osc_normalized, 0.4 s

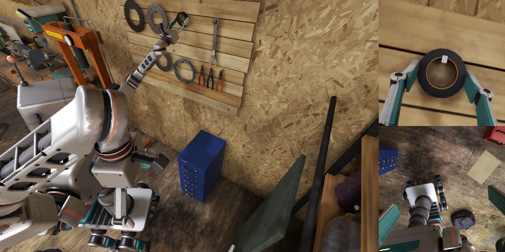R 453 -289 1444, 0 0 -100, 0 -100 0, 144. L 459 811 1582, 46 78 42, 86 -51 0, 75. Camera 609 -486 1879, -7 72 -69, 100 7 -3

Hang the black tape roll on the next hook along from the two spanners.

[0.000, 0.000, 0.000, 0.000, 0.000, 0.000, -1.00, 0.000, 0.000, 0.000, 0.000, 0.000, 0.000, -0.51]
